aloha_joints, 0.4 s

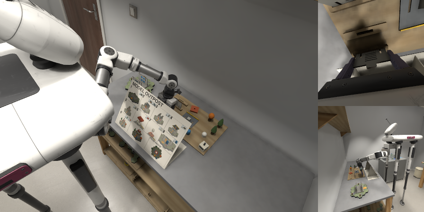R joints -54 101 109 106 75 74 -49, 684 35 54, -18 -2 -98, 7 -100 1, 91. Torso joints 684. Base. Camera 105 -461 931, 49 46 -74, 74 -67 7
[-0.948, 1.766, 1.910, 1.848, 1.311, 1.297, -0.863, 0.83, 0.684, 0.000, 0.000, 0.000]

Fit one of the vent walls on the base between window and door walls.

[-1.018, 1.841, 1.834, 1.843, 1.217, 1.350, -0.891, 0.79, 0.684, 0.000, 0.000, 0.000]
